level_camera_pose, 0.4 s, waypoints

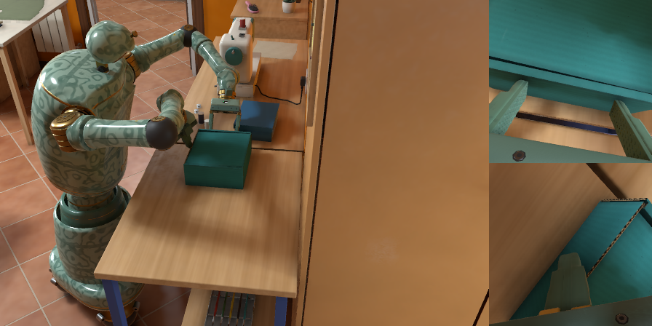R -207 944 1465, 20 95 25, 66 -32 68, 0. L -82 947 1563, -9 74 -67, -99 0 13, 91. Base. Camera 1026, 0 58 82, 100 0 0
R448736616520595525566468568000 L480737641491574433401500513091 B500500500

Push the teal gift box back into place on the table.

R447735616521595524566468568002 L480736642492574433401501513091
